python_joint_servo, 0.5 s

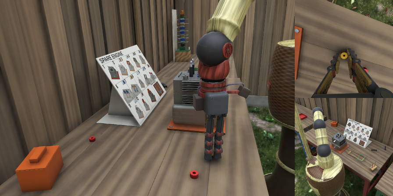R joints -53 42 33 68 0 36 32, 426 527 28, 0 -1 -100, -36 93 -1, 20. Torso joints 271. Base. Camera 405 1088 381, 31 -89 -33, -95 -31 -7
arm.servo_j([-0.928, 0.741, 0.582, 1.195, -0.007, 0.621, 0.567])
arm.gripper.move(0.020)
torso.move(0.271)
base.move(0.000, 0.000, 0.000)

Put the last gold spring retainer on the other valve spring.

arm.servo_j([-0.873, 0.520, 0.581, 1.349, -0.003, 0.693, 0.383])
arm.gripper.move(0.012)
